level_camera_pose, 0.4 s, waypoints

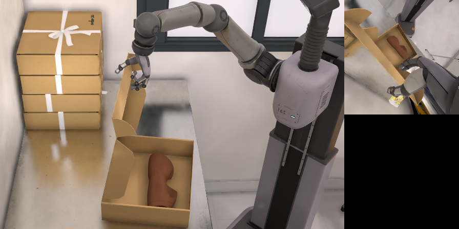R -93 920 1291, -73 68 -2, 68 73 -5, 57, tips 13 5 104, 20 74 105, 5 74 105, -8 34 55. Camera 1409, 3 63 77, 100 -5 0
R477730573427568498568573495057t500500500i500500500m500500500r500500500

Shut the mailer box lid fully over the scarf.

R472742573427568498568573494046t500504500i500497500m500496500r500500501
